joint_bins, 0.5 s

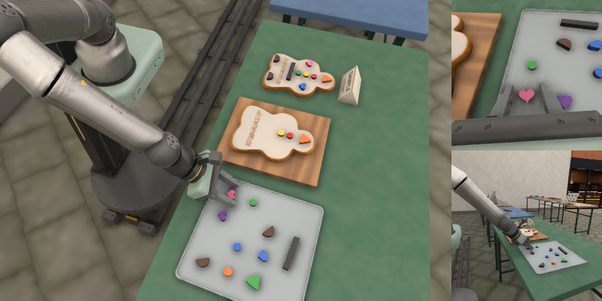R joints 83 54 51 118 -165 0 -80, 519 -272 22, 68 13 -72, 18 -98 0, 44. Torso joints 446. Camera 624 -662 783, -17 55 -82, 95 31 1

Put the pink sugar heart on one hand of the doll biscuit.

128 128 128 128 129 129 129 48 128
